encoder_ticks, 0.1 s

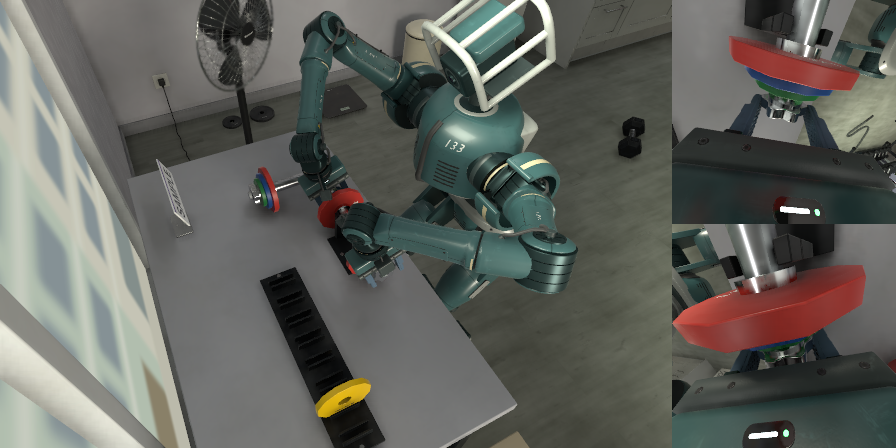R joints 131 13 -130 97 -31 75 143, 371 -53 902, -34 -1 -94, 94 1 -34, 58. L joints 127 45 -120 103 -51 95 140, 381 218 933, -33 -1 -94, -94 -1 33, 59. Torso joints 253. Base. Camera 723 669 1732, -29 -59 -75, -90 44 1
3540,2190,573,3149,1693,2902,3672,58,3495,2555,678,3216,1473,3128,3637,59,253,0,0,2048

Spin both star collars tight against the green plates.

3523,2179,573,3104,1693,2925,3654,58,3473,2542,674,3195,1462,3117,3625,58,253,0,0,2048
